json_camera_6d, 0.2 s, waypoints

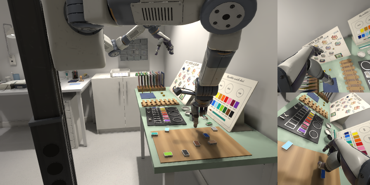R 259 136 750, 3 96 28, 20 -28 94, 25, tips 15 19 124, 15 75 126, 6 44 74, -10 40 66, -21 39 60. L 170 -262 1076, 3 96 28, -94 12 -32, 96, tips 15 12 123, 21 -106 124, 4 -106 125, -13 -107 122, -28 -104 102. Base. Camera 398, -3 -96 -28
{"right": {"position": [0.259, 0.136, 0.750], "rotation": [-0.980, -0.028, 0.199, 0.199, -0.279, 0.939], "gripper": 0.025, "thumb": [0.015, 0.019, 0.124], "index": [0.015, 0.075, 0.126], "middle": [0.006, 0.044, 0.074], "ring": [-0.010, 0.040, 0.066], "little": [-0.021, 0.039, 0.060]}, "left": {"position": [0.170, -0.262, 1.076], "rotation": [0.338, 0.250, -0.907, -0.941, 0.121, -0.318], "gripper": 0.096, "thumb": [0.015, 0.012, 0.123], "index": [0.021, -0.106, 0.124], "middle": [0.004, -0.106, 0.125], "ring": [-0.013, -0.107, 0.122], "little": [-0.028, -0.104, 0.102]}, "base": [0.000, 0.000, 0.000]}

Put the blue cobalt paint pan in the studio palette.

{"right": {"position": [0.266, 0.139, 0.739], "rotation": [-0.988, -0.014, 0.154, 0.152, -0.275, 0.949], "gripper": 0.025, "thumb": [0.015, 0.019, 0.124], "index": [0.015, 0.075, 0.126], "middle": [0.006, 0.044, 0.074], "ring": [-0.010, 0.040, 0.066], "little": [-0.021, 0.039, 0.059]}, "left": {"position": [0.170, -0.262, 1.076], "rotation": [0.339, 0.250, -0.907, -0.940, 0.121, -0.318], "gripper": 0.096, "thumb": [0.015, 0.012, 0.123], "index": [0.021, -0.106, 0.124], "middle": [0.004, -0.106, 0.125], "ring": [-0.013, -0.107, 0.122], "little": [-0.028, -0.104, 0.102]}, "base": [0.000, 0.000, 0.000]}
